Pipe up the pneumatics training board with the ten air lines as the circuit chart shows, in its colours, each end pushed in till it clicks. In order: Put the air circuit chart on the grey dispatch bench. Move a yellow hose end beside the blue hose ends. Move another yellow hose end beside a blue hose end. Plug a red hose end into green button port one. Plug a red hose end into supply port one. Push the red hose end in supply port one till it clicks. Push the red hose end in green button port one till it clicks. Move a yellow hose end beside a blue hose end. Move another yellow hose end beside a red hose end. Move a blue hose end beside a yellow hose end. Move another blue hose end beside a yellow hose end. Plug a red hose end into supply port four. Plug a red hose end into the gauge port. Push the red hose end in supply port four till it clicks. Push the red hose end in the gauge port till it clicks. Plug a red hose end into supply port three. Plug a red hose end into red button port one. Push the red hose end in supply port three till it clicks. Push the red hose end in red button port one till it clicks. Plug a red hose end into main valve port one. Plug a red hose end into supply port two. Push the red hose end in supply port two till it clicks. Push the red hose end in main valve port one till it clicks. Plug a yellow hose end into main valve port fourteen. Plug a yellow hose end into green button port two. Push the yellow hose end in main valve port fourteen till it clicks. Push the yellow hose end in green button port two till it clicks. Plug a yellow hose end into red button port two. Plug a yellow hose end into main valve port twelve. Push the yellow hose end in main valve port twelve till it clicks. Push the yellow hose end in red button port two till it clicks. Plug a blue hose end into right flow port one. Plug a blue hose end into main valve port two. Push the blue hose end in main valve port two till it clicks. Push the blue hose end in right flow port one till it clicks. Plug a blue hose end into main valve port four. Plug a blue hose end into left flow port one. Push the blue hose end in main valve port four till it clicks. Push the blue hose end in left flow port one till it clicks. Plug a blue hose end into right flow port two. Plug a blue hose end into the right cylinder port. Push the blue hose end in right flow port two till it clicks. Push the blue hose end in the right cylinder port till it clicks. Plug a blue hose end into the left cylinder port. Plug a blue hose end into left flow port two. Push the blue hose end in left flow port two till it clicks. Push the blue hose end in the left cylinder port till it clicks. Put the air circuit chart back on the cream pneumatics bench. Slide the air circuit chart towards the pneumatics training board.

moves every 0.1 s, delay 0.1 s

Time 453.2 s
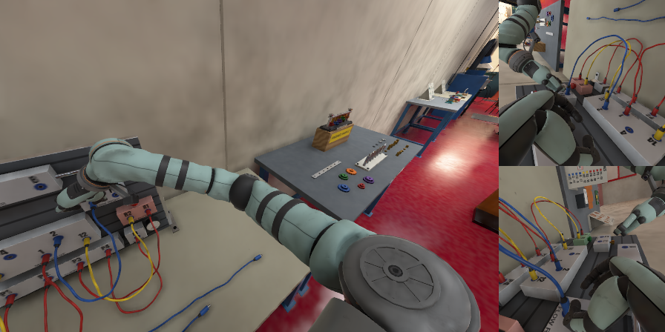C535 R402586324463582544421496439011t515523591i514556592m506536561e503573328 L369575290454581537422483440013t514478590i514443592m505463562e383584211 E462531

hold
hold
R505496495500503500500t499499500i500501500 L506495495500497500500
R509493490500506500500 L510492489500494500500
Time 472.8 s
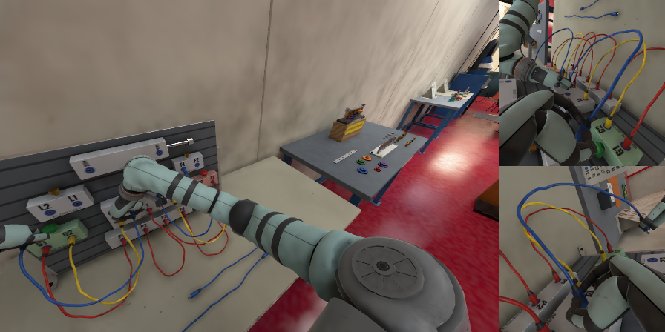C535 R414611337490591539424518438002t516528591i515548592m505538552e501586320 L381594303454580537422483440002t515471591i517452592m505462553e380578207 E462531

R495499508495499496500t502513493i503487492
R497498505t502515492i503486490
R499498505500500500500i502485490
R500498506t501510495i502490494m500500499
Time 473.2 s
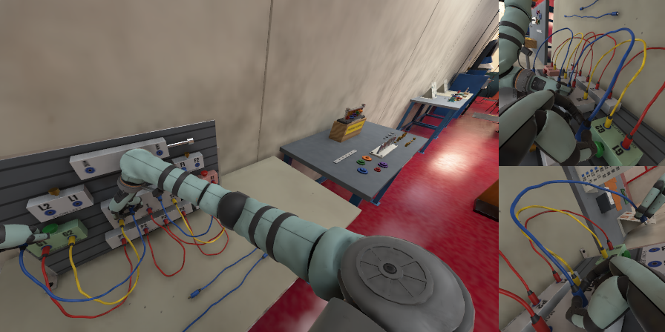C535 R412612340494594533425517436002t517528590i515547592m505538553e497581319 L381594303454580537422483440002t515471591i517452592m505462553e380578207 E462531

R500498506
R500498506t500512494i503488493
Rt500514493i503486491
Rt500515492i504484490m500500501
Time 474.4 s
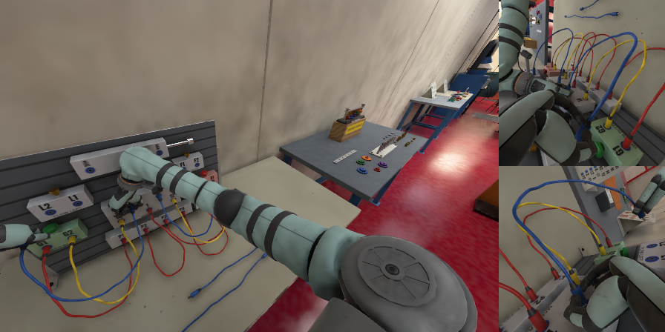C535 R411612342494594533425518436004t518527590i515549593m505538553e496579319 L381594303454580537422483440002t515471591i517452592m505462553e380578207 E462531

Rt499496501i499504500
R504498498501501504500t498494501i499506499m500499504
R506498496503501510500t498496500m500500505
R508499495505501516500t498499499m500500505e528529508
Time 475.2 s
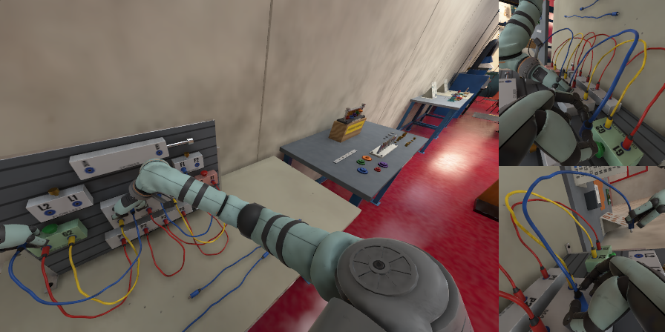C535 R413611339469586541421501439011t515523590i514556592m505537560e510595321 L381594303454580537422483440001t516472591i523453591m505462553e380578206 E462531

hold
hold
hold
R502498498t500501500i500499500
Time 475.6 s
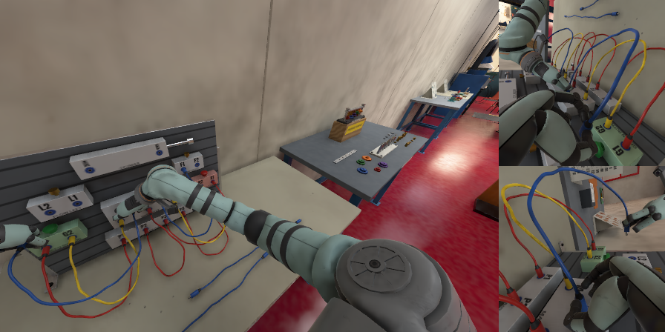C535 R414611339463582544421496439011t515523590i514556592m505536562e514599320 L381594303454580537422483440001t516472591i523453591m505462553e380578207 E462531

Rt500505500i501495500
R502499499
R501499499i501495500
R500499500i500495500
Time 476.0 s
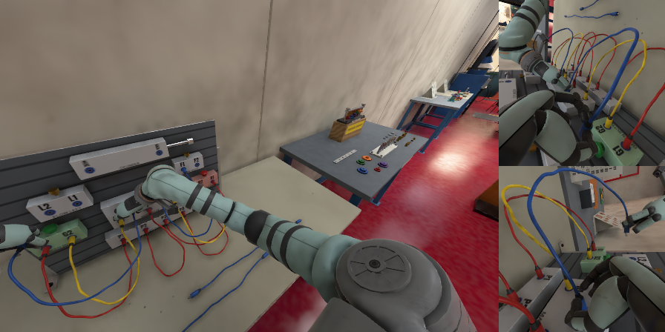C535 R414611338463582544421496439006t515526590i515553592m505536562e514599320 L381594303454580537422483440001t516472591i523453591m505462553e380578207 E462531

R499499501i500495500
Rt500501500i500495500 Lt503490495i494509494
R500498501t500502500i501495500
Rt500501501i500500499
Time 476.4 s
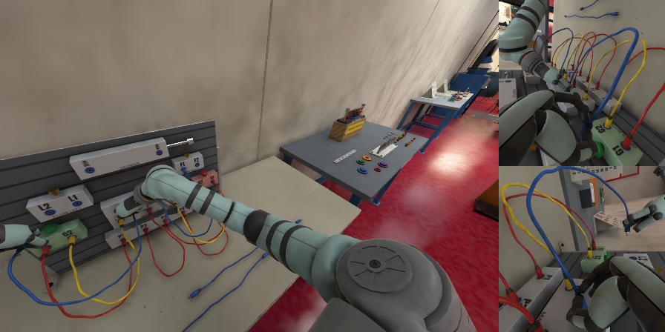C535 R413612339463582544421496439001t515528590i515548592m505536562e513599320 L381594303454580537422483440001t516472591i523453591m505462553e380578207 E462531

R500498502500500500500t500502499i501497498m500500499
R499497502t500505497i501495496m500500497
Rt500507496i501493496
R499497502m500500497
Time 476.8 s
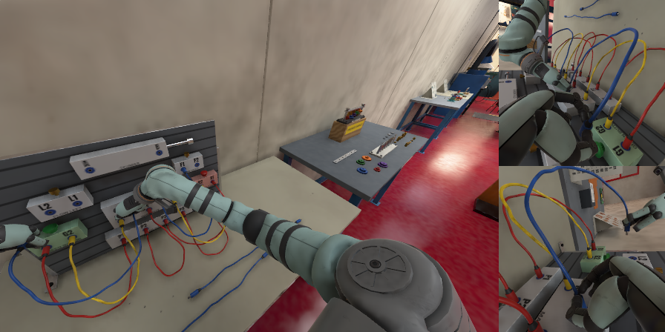C535 R412611339463582544421496439001t516528590i516546591m505536561e512598320 L381594303454580537422483440001t516472591i523453591m505462553e380578207 E462531

R499497502i501493497m500500497
hold
Rm500500497
hold
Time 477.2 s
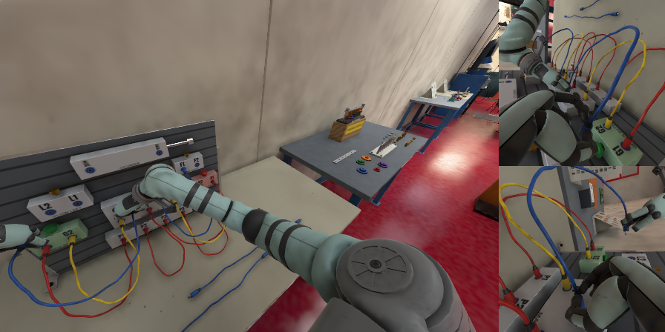C535 R412611339463582544421496439001t517528590i516546591m506537556e512598321 L380594303454580537422483440001t516472591i523453591m505462553e380578207 E462531

hold
Rm500500498
R500499504
R499499506
R498499508m500501498
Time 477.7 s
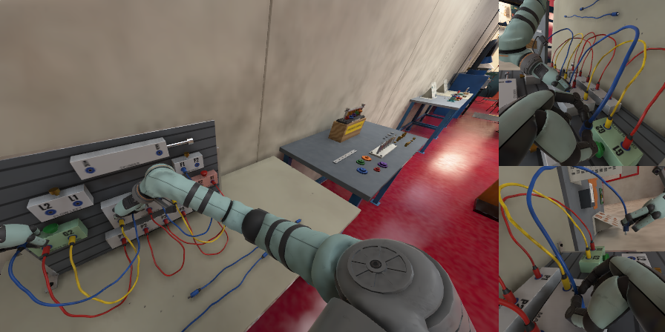C535 R412611339463582543421496439001t517528590i516546591m506537554e512598321 L380594303454580537422483440001t516472591i523453591m505462553e380578208 E462531

R497499509
R497500511
hold
R499500507 L500499501
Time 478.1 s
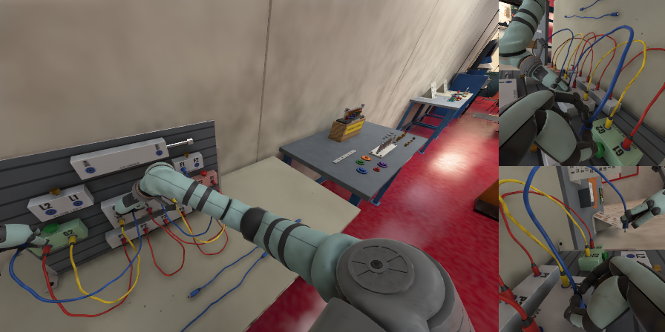C535 R411611341463582543421496439002t518527590i516545589m506538553e511597321 L380594304453580537422483440001t516472591i523453591m505462553e379578208 E462531

hold
hold
R500500505
R500499504t497506497i500498500m500500502
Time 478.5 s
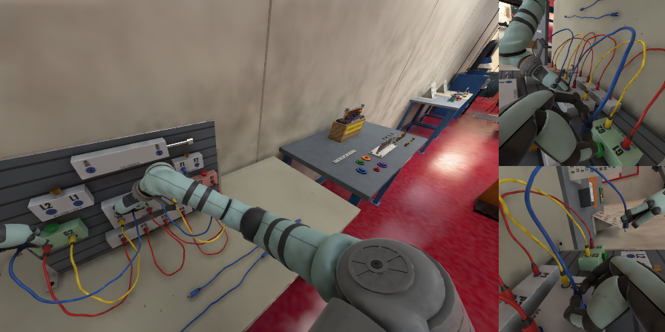C535 R411611341463582544421496439002t518527591i516545589m506538553e510597322 L380594304453580537422483440001t516472591i523453591m505462553e379578208 E462531

R501499502t497501499i499505501m500499506
R501499500t496496501i498510502
Ri498511502
R501498499t496494501i498509502m500500502
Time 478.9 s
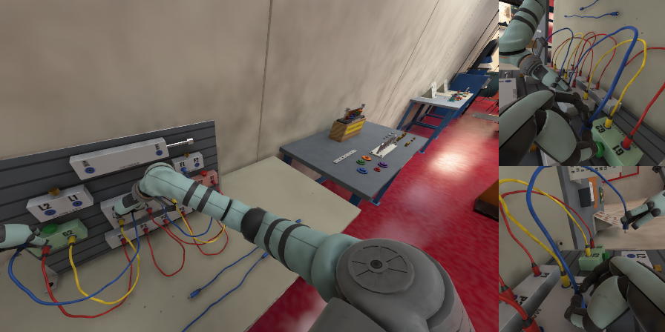C535 R411611340463582544421496439004t517527590i515551591m506537558e511597320 L380594303454580537422483440001t516472591i523453591m505462553e380578207 E462531

R502496499t496495501i500503501m500500504
R503494500t496495500
R504490497t499499500
R506485494t501501500
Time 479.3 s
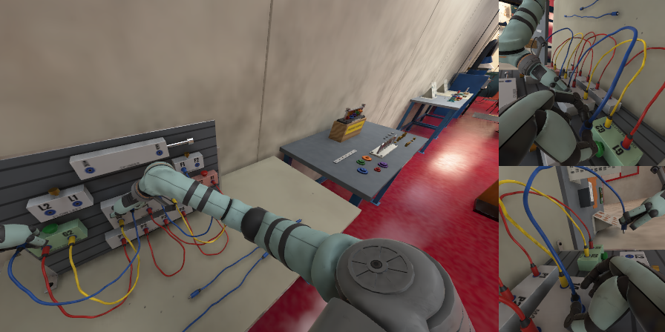C535 R412609339463582544421496439013t513521591i515556592m506536562e512597321 L381594303454580537422483440001t516472591i523453591m505462553e380578207 E462531

R506485494
R504488496
R502493498
R501496499
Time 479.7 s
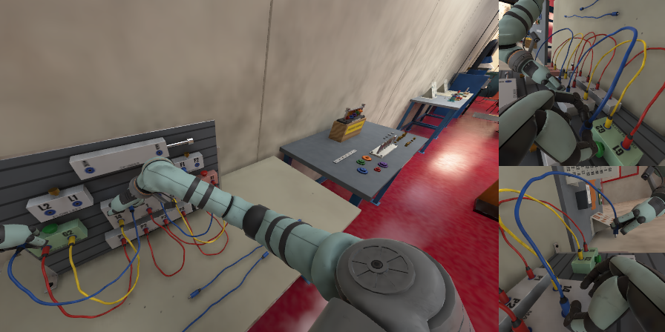C535 R413604338463582544421496439011t514522591i515556592m506537562e512596322 L381594303454580537422483440001t516472591i523453591m505462553e380578207 E462531

hold
hold
R506495500501500499500t500499500i500501500
R510489500501500498500 L503498500
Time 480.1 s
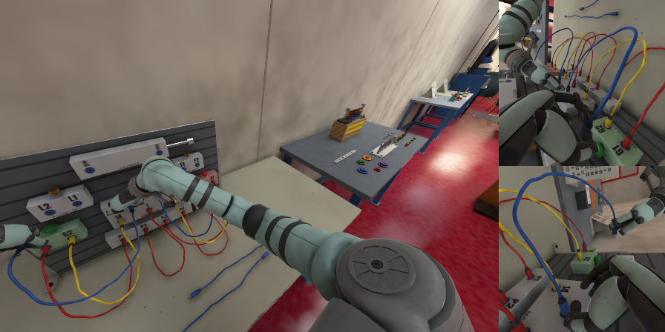C535 R413604337463582544421497439011t514522591i515556592m506537562e512595322 L381594303454580537422483440001t516472591i523453591m505462553e380578207 E462531

R516482501502500497500 L507498500499500499500
R522476502503500496500i499501500 L512497502498500498500
R527472503503500496500 L518496507497500498500
R528469503503500495500 L522496513496501498500
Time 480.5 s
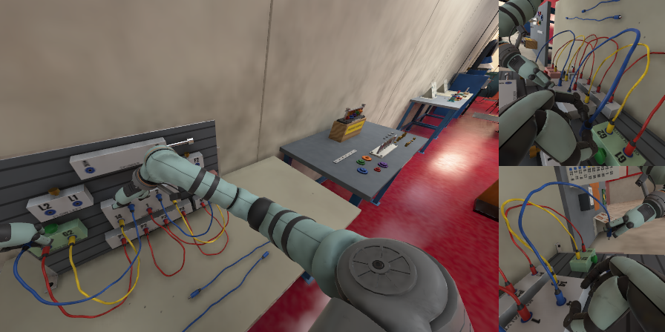C535 R423594338468582548421504439013t514522591i514557592m506537562e517591328 L385593304455582535422483440001t516472591i523453591m505462553e380577210 E462531

R528467505503500495500 L521496520495501497500
R526467507504500495500e508478514 L518496525495501496500
R522470510504500495500e505478511 L515496526496501496500t503489494i494510494
R516473512503500495500e503477510 L512496525497500497500t503487493i495512492
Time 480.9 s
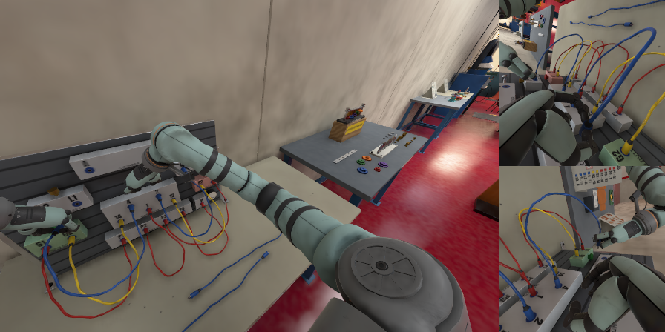C535 R432582341473581552421512440013t514522591i514557592m506537562e520584332 L392593313460587530420483443001t516472591i523453591m505462553e382574219 E462531

R511479510502500496500e501482507 L509496518498500498500t504485491i496514490
R506487507e500489504 L506497511498500499500t504484490i498516488
R503492504501500499500e499494502 Lt503484491i501514491
L501498500t500489494i501508496m500499499
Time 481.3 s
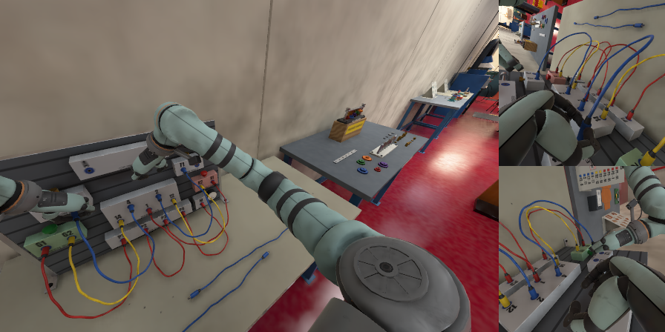C535 R436575345477581554422517440013t514522591i514557592m506537562e522576336 L395592320463589526419483444002t520471590i516453591m505462553e386571229 E462531

Lt498491495i501506497
hold
Li501507496
hold
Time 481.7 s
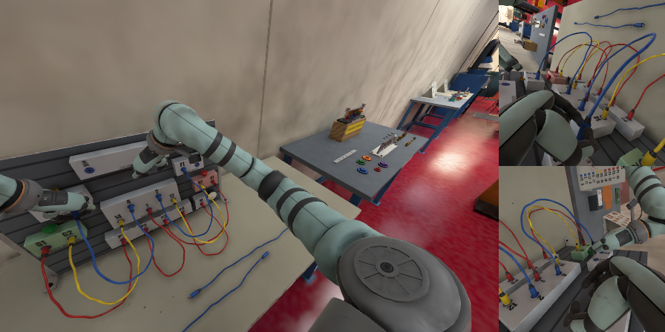C535 R436575346477581554422518440013t514522591i514557592m506537562e522576336 L395592320462589526419483443002t519471590i515452592m505461552e386571230 E462531

R500499499
R500499498 L500498499
hold
hold
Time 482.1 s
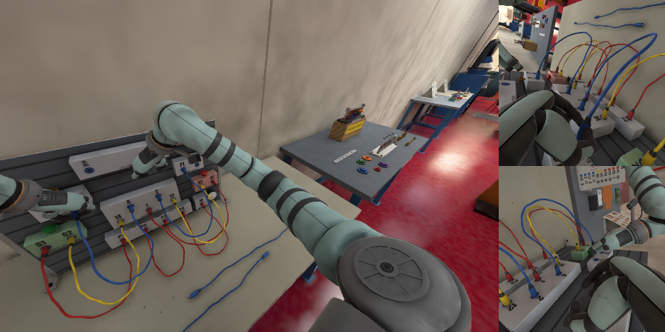C535 R436575345477581554422518440013t514522591i514557592m506537562e522576336 L395592320462589526419483443002t518471590i515452592m505461552e386571229 E462531

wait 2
L499499502497503498500
L497499505494506496500
L495499507492508495500t499490495i502509495m500501501
L494499508492508495500t499488494i503511494
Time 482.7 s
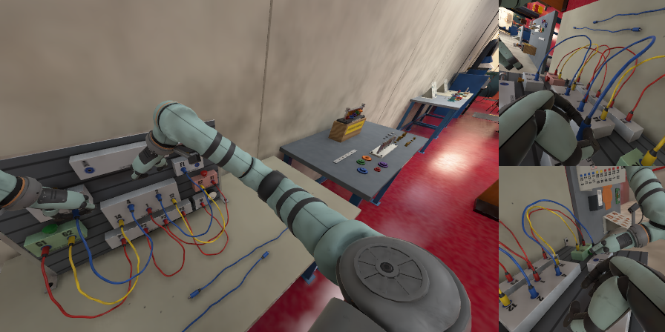C535 R436575345477581554422518440013t514522591i514557592m506537562e522576336 L394592322468592523415483450002t518471590i515452592m505461552e388568235 E462531

L495498507495506497500t499486492i503513492
L496498506498502499500t499484491i503515491
L496498504t500483490i504516490
L495498503
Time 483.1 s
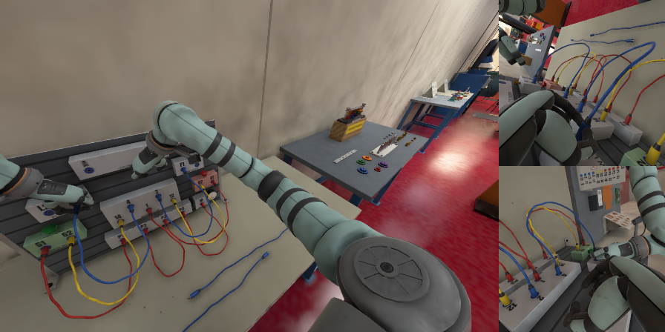C535 R436575345477581554422518440013t514522591i514557592m506537562e522576336 L392593325473595518411483457002t518471590i515452591m505462553e391565240 E462531

L496498503
L496498503t500482488i504518487
L496498503
hold
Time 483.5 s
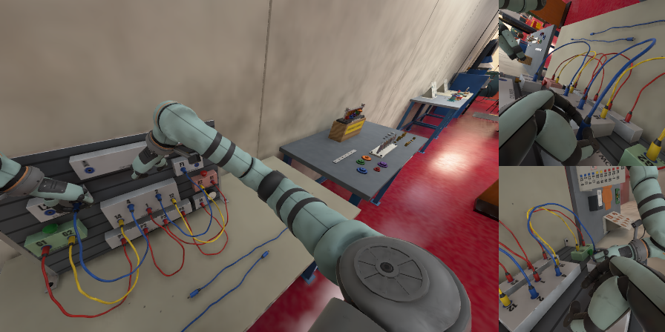C535 R436575346477581554422518440013t514522591i514557592m506537562e521576336 L390592327473594519411483457001t519470590i515452592m505462553e391565242 E462531

Lt498482489
hold
L497499501500500500500t498486492i503514491
L498499500t499495498i501505498
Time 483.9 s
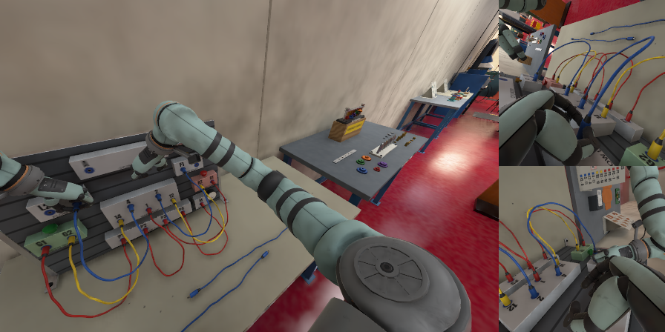C535 R436575346477581554422518440013t514522591i514557592m506537562e521576336 L390592327473594519411483457001t519470590i516452592m505462553e391565243 E462531

L500499500t500501500i501500500
L500499499t500502500i500499500
L501499499t500502500i500498500
Lt499502500
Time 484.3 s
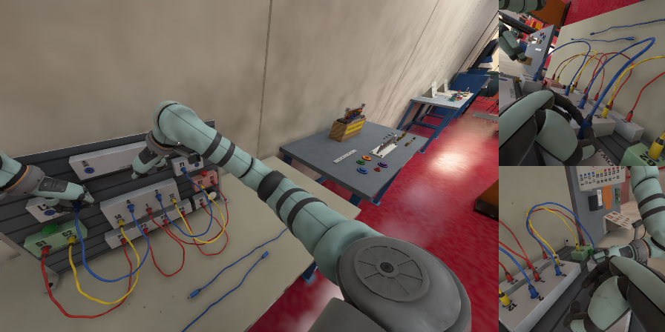C535 R436575346477581554422518440013t514522591i514557592m506537562e521576336 L390592326473594519411483457004t520472590i516450592m505462553e392565242 E462531

L502498497501499500500t499505500i499494499m500500501
L503498495507497500500t496506501i499495500m500501505
L504499494513494500500t496504500i499496500m500500505
L504500491518492500500t496501500m500500505
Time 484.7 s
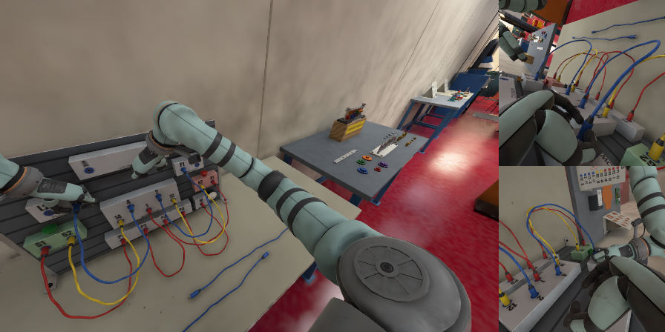C535 R436575345477581554422518440013t514522591i514557592m506537562e521576335 L391592326472593524413486453011t518477591i515445592m505463556e389569235 E462531

L505501490521491500500m500500505
L505500492518492499500
L504500495513494499500
L503500498507497500500m500500501
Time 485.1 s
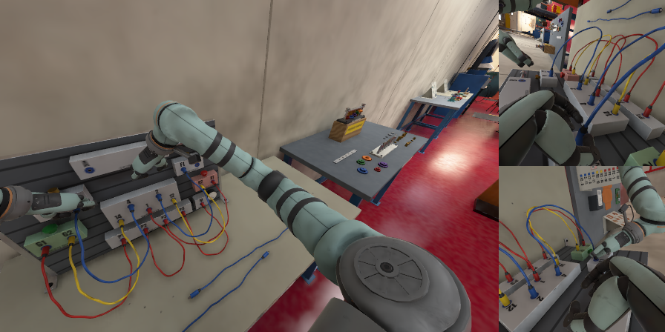C535 R436575345477581554422518440013t514522591i514557592m506537562e522576336 L393592323468584545420501441011t515477591i515444592m505463561e386581223 E462531

L502499499m500500501
hold
hold
L502498498t500497500i500503500
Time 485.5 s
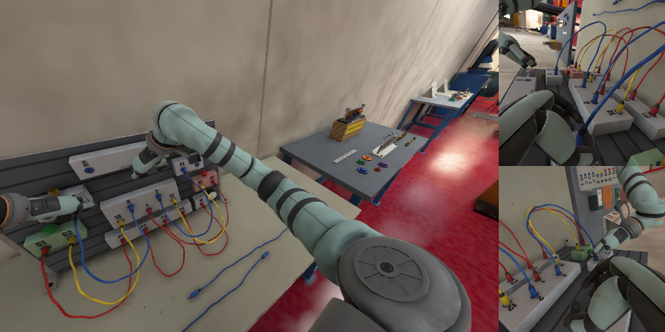C535 R436575345477581554422518440013t514522591i514557592m506537562e521576336 L393593323467582547421503439011t515477591i515444592m505463562e386582222 E462531

Lt500495500i500505500
L502497498
L501497499i501505500
L500497500t500498500i501505500
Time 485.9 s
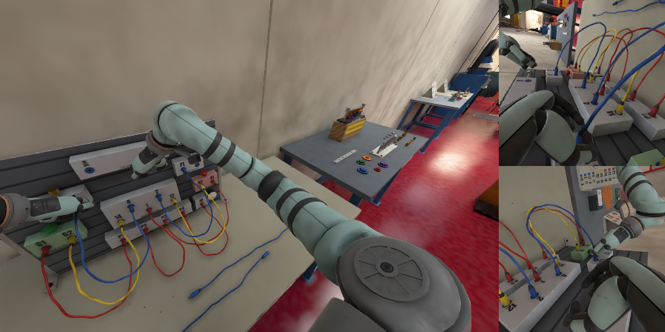C535 R436575345477581554422518440013t514522591i514557592m506537562e522576336 L394592323467582547421503439005t515473591i515448592m505463562e385581222 E462531

Li501505500
L500498501t500498500i501505500
L499498501t500497500i500505500
L500498501t500501500i500501500
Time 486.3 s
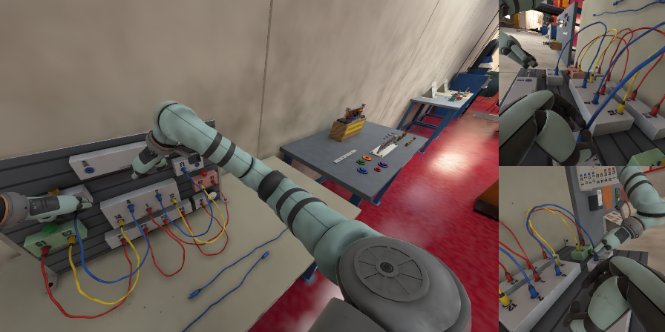C535 R436575345477581554422518440013t514522591i514557592m506537562e522576336 L393592323467582547420503439001t515472591i516454592m505463562e385581222 E462531

Lt500497498i500503498m500500499
L500498502t500494496i501506496m500500497
L500498502t500492495i501507495
L500498502m500500497
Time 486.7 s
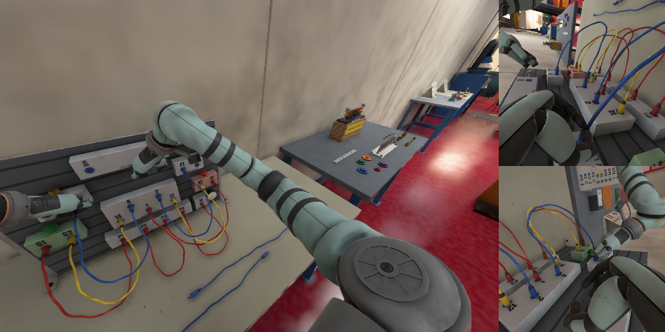C535 R436575346477581554422518440013t514522591i514557592m506537562e521576336 L393592324467582547420503440001t515472591i516454592m505463560e385581223 E462531

L500498503m500500497
Lt500492497
Lm500500497
hold
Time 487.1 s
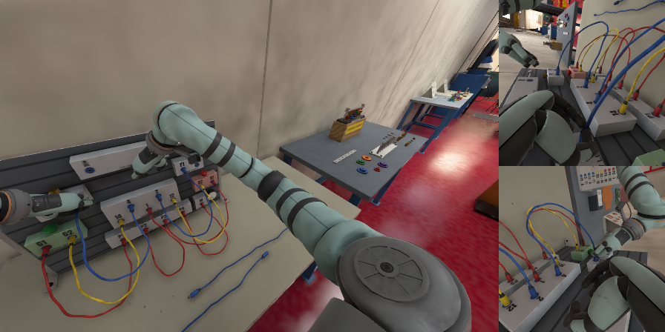C535 R436575346477581554422518440013t514522591i514557592m506537562e521576336 L393591325467582547420503439001t516472590i516454592m505463557e385581224 E462531

hold
L498500501m500500498
L497500501
L496500503
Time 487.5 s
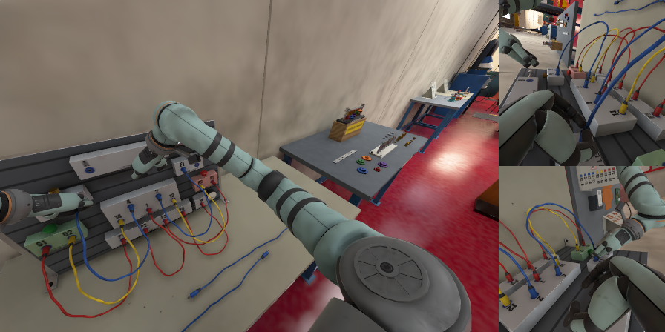C535 R436575346477581554422518440013t514522591i514557592m506537562e521576336 L393592325467582547420503439001t516472590i516454591m506463555e385581224 E462531

L494500505m500499498
L493500506
L492500506
L494500505
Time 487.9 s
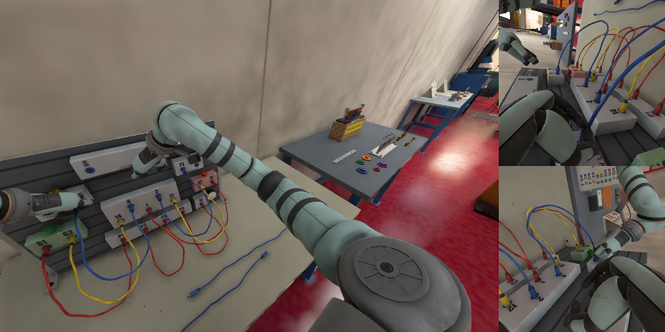C535 R436575346477581554422518440013t514522591i514557592m506537562e520576337 L391592326467582547420503440002t517473591i516455590m506462553e385580226 E462531

hold
hold
hold
L496500502t498492496i501504499m500500501
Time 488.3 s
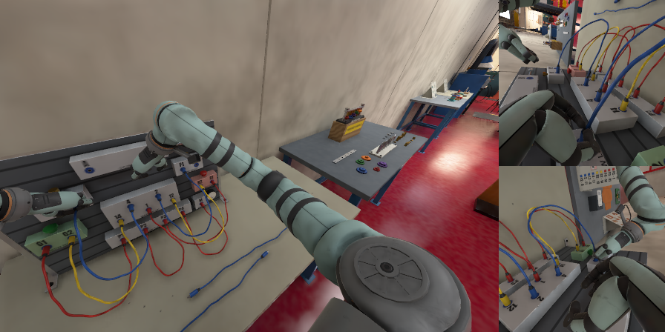C535 R435575346476581554422518440013t514522591i514557592m506537562e520576337 L391591326467582547420503440002t518473591i516455589m506462552e385580226 E462531

L497500501t497497498i500498501m500501504
L499499500t497502500i499491502m500501508
L501498499t496505501i498489502
Li498489502m500500505
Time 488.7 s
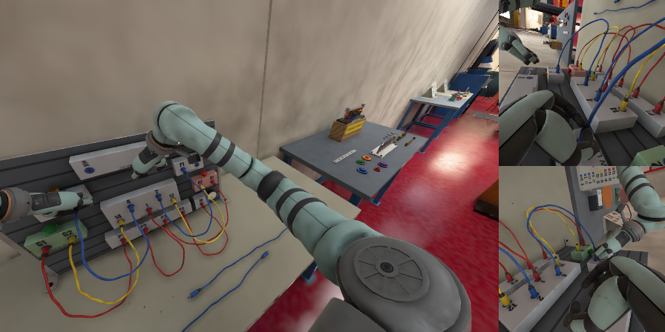C535 R436575346477581554422518440013t514522591i514557592m506537562e521576336 L392591325467582547421503439005t517473590i515449591m506463559e386580225 E462531

L501497499t496506501i499495501m500500503
L501496498t496505500
L502495497t499501499
L504489495
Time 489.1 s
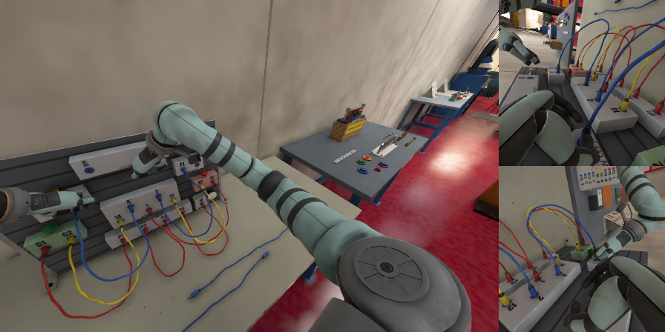C535 R436575345477581554422518440013t514522591i514557592m506537562e522576336 L392591325467582547421503439013t513479590i514444592m506463562e386580224 E462531

L505484494t501498500
L505485494
L504489495
hold
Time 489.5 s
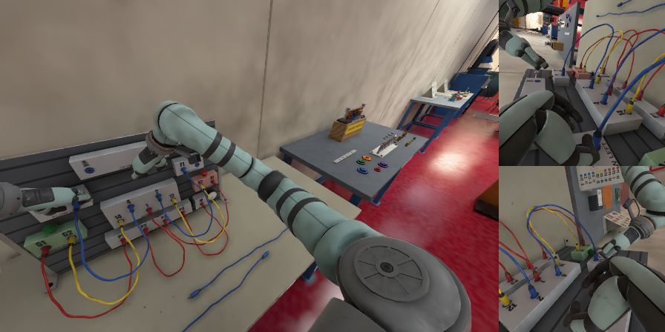C535 R436575345477581554422518440013t514522591i514557592m506537562e522576336 L394586323467582547421503439011t514477590i514444592m506463562e385577223 E462531

L501497499
hold
hold
R505496494500503500500 L503497497501498500500t500502500i500499500
R510493488499507501500 L506495493501496500500
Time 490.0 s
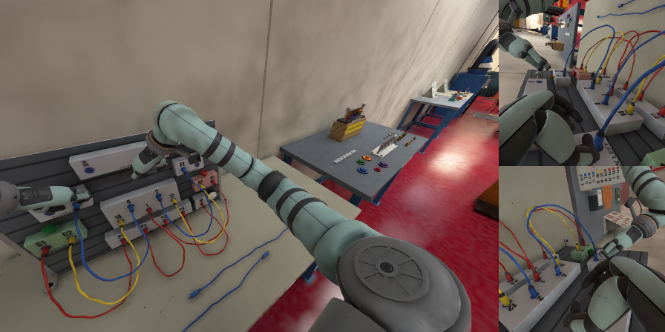C535 R436575345477581554422518440013t514522591i514557592m506537562e522576336 L394585323467582547421503439011t514477590i514444592m506463562e384577223 E462531

R517490481499512501500 L511492488500494500500
R523490478499517502500 L514490483499491500500e497498493
R529496484499521502500 L516489481500489500500
R534505493499524502500 L516490481500488500500
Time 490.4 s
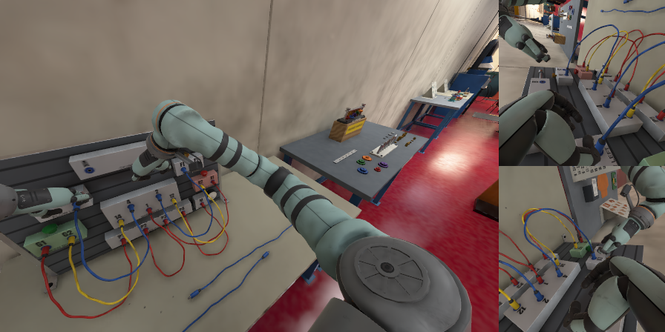C535 R443572338485581557412515455013t514522591i514557592m506537562e526573338 L398582318463582544427503432013t514479590i514443592m506463562e383576220 E462531

R536514504498525502500e528503504 L513493483499487500500
R537521513498525502500e531509502 L510496486499487500500
R537524517499525502500e533510501 L508499490499487500500
R538525518500526502500e532509499 L506502492499487500500
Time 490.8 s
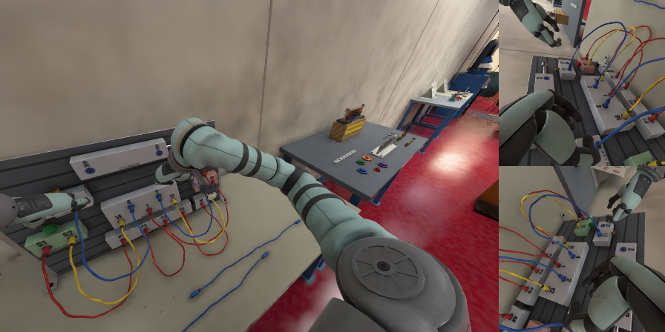C535 R458578340503582558401511489013t514522591i514557592m506537562e539574340 L403580311455582536441503419013t514479590i514443592m506463562e381574217 E462531

R538525517500526502500 L504502492499486500500
R537526516501525502500 L503503491499486500500
R535529516501524502500 L503503491500487500500
R533532515501523502500 L503504492500487500500
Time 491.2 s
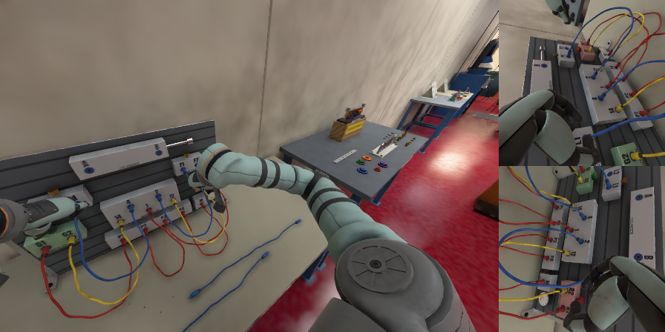C535 R475590347521582553404507528013t514522591i514557592m506537562e553577339 L404581307448582525460502408013t514479590i514443592m506463562e381572218 E462531

R532535515501522501500 L503504492499486500500
R531537515501522501500 L503503492499486500500
R531539514502521501500 L503503492499486500500
R530539513502520501500 L503504493499486500500
